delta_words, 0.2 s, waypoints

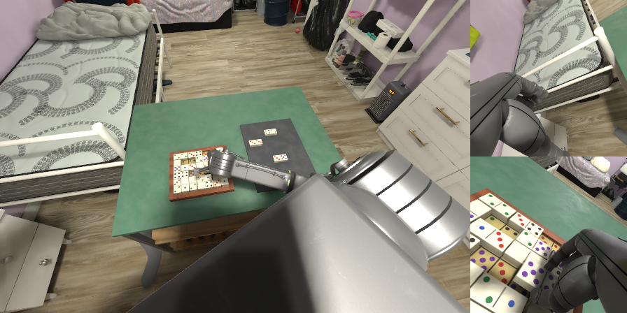R -96 638 365, -19 98 -3, -17 0 98, 14, tips 14 22 104, 13 59 105, 6 37 53, -9 36 47, -18 35 42. L -516 283 36, 0 100 0, 57 0 -82, 81, tips 13 10 103, 18 -89 104, 3 -90 105, -11 -90 102, -24 -88 86. Base. Head -35 57. Camera 1417, 0 84 55, 100 0 0

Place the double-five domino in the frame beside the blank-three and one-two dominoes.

R left 2 down 1 near 1 tipaway 0 close 14t500511497i501488497m500500500r500500500l500500500 L right 0 B500500500
